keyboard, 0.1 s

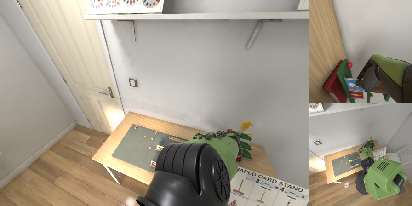R 487 758 446, 78 59 -22, 38 -15 91, 0, tips 15 37 124, 17 51 125, 6 45 62, -10 43 55. Base. Head -60 39. Camera 879, 0 63 78, 100 0 0

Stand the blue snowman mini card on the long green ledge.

> f1
